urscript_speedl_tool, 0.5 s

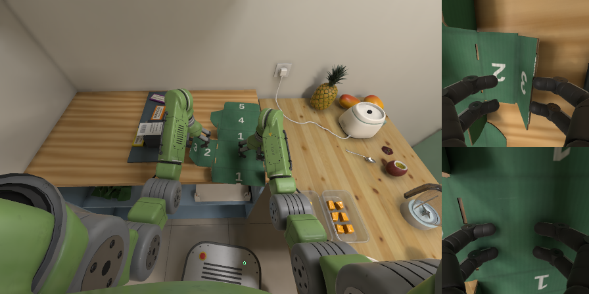R 142 717 442, -15 99 3, -98 -15 9, 47, tips 18 -31 131, 18 31 131, -18 31 131, -18 -32 131. L -107 656 463, 13 99 0, -99 13 8, 42, tips 19 28 128, 18 -30 130, -18 -29 130, -18 27 128. Base. Head 8 56. Camera 722, 0 83 56, 100 0 0

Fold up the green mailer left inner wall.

speedl(in_tool([-0.001, -0.003, 0.001, 0.00, 0.00, 0.00]), a=5) # right
rq_move(159) # right
set_thumb([0.000, 0.002, -0.001]) # right
set_index([0.000, 0.000, 0.000]) # right
set_middle([0.000, 0.000, 0.000]) # right
set_ring([0.000, 0.000, 0.000]) # right
speedl(in_tool([-0.002, -0.077, 0.030, 0.22, 0.00, 0.00]), a=5) # left
rq_move(177) # left
set_thumb([-0.002, 0.006, 0.005]) # left
set_index([0.000, 0.000, 0.000]) # left
set_middle([0.000, 0.000, 0.000]) # left
set_ring([0.000, 0.009, 0.005]) # left
set_base([0.000, 0.000, -0.003])
set_head([0.00, 0.00])
